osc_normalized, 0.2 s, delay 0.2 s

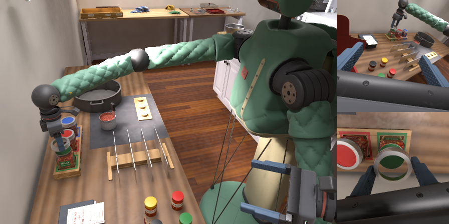R 958 87 156, 0 0 -100, -34 94 0, 69. L 415 547 358, 79 -59 -18, -57 -81 14, 110. Base. Camera 670 857 784, -16 -82 -56, -98 17 2

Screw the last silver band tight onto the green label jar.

[0.000, 0.000, 0.000, 0.000, 0.000, 0.000, -0.01, -0.002, 0.001, 0.001, 0.000, 0.000, 0.000, -1.00, 0.000, 0.000, 0.001]
